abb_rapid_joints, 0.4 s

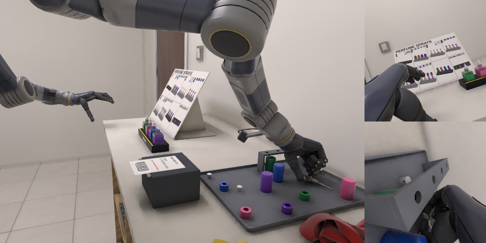R joints 79 75 -123 66 24 -43 55, 419 -652 846, -25 -46 -85, 88 -48 0, 2, tips 17 34 106, 18 58 108, 6 43 74, -10 41 66, -21 39 59. L joints 16 43 25 35 65 -91 -84, 604 198 929, 16 -73 -66, -57 48 -66, 96, tips 15 12 123, 21 -106 124, 4 -106 125, -13 -107 122, -28 -104 102. Torso joints 655. Base. Camera -263 -584 1149, 89 39 -24, 41 -91 1
T_ROB_R: MoveAbsJ [79.0,74.9,-123.4,66.4,24.4,-42.9,55.3], vmax, fine, tool0;
T_ROB_R: g_MoveTo 2.1;
T_ROB_R: Set_thumb [17.4,33.6,105.9];
T_ROB_R: Set_index [18.3,58.0,108.0];
T_ROB_R: Set_middle [6.0,43.3,73.6];
T_ROB_R: Set_ring [-9.5,40.5,65.6];
T_ROB_R: Set_little [-21.2,39.0,59.4];
T_ROB_L: MoveAbsJ [16.3,42.9,25.2,34.8,64.8,-90.5,-84.5], vmax, fine, tool0;
T_ROB_L: g_MoveTo 96.0;
T_ROB_L: Set_thumb [15.1,12.0,123.1];
T_ROB_L: Set_index [21.1,-105.7,124.2];
T_ROB_L: Set_middle [4.0,-106.2,125.3];
T_ROB_L: Set_ring [-12.5,-106.9,121.5];
T_ROB_L: Set_little [-28.1,-104.4,102.2];
Set_torso [655.1];
Set_base [0.0,0.0,0.0];

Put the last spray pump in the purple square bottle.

T_ROB_R: MoveAbsJ [79.9,77.3,-122.4,69.2,26.7,-44.4,53.6], vmax, fine, tool0;
T_ROB_R: g_MoveTo 0.0;
T_ROB_R: Set_thumb [17.4,35.6,105.4];
T_ROB_R: Set_index [18.3,55.6,107.0];
T_ROB_R: Set_middle [6.1,43.4,68.4];
T_ROB_R: Set_ring [-10.0,40.5,61.3];
T_ROB_R: Set_little [-21.0,39.0,55.8];
Set_base [0.0,0.1,0.0];
